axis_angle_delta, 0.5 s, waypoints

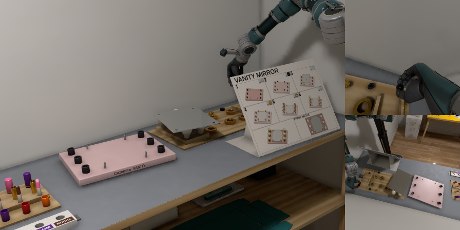R -49 -789 122, 0 0 -100, -29 -96 0, 14, tips 15 29 125, 24 57 126, 6 59 126, -10 42 59, -21 41 53. Base. Camera 1286 732 677, -52 -79 -32, -82 56 -7

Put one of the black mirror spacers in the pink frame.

position: 0.0 0.0 0.0; rotation: 0.65 0.75 0.14 0.6; gripper: 0.0; thumb: 0.1 1.0 -0.2; index: -0.1 -0.4 -0.2; middle: 0.0 -0.5 -0.2; ring: 0.0 -0.1 0.0; little: 0.1 -0.1 0.1
base: 6.1 -0.1 0.4
